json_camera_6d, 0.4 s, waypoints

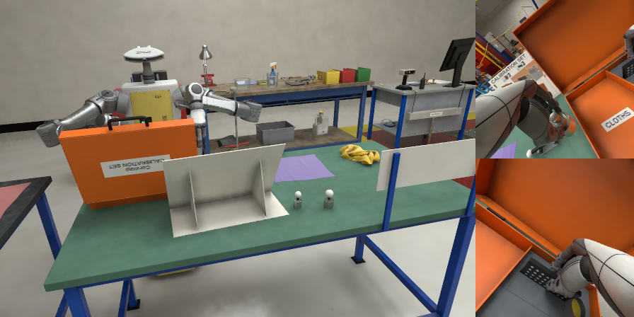R -458 93 1299, 5 92 38, 21 36 -91, 8, tips 16 37 135, 25 61 136, 6 61 136, -11 43 71. L -180 -68 1385, 5 93 37, -21 -36 91, 23, tips 15 -28 134, 26 -69 136, 6 -67 135, -11 -46 60. Base. Camera 630, -5 -93 -38
{"right": {"position": [-0.458, 0.093, 1.299], "rotation": [0.976, -0.125, 0.181, 0.214, 0.360, -0.908], "gripper": 0.008, "thumb": [0.016, 0.037, 0.135], "index": [0.025, 0.061, 0.136], "middle": [0.006, 0.061, 0.136], "ring": [-0.011, 0.043, 0.071]}, "left": {"position": [-0.180, -0.068, 1.385], "rotation": [-0.976, 0.122, -0.182, -0.214, -0.355, 0.910], "gripper": 0.023, "thumb": [0.015, -0.028, 0.134], "index": [0.026, -0.069, 0.136], "middle": [0.006, -0.067, 0.135], "ring": [-0.011, -0.046, 0.060]}, "base": [0.000, 0.000, 0.000]}

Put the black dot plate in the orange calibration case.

{"right": {"position": [-0.458, 0.091, 1.298], "rotation": [0.976, -0.122, 0.182, 0.214, 0.360, -0.908], "gripper": 0.011, "thumb": [0.016, 0.034, 0.135], "index": [0.025, 0.064, 0.136], "middle": [0.006, 0.064, 0.136], "ring": [-0.011, 0.043, 0.071]}, "left": {"position": [-0.181, -0.069, 1.384], "rotation": [-0.975, 0.125, -0.181, -0.215, -0.357, 0.909], "gripper": 0.008, "thumb": [0.014, -0.048, 0.129], "index": [0.024, -0.054, 0.130], "middle": [0.007, -0.062, 0.133], "ring": [-0.011, -0.045, 0.060]}, "base": [0.000, 0.000, 0.000]}
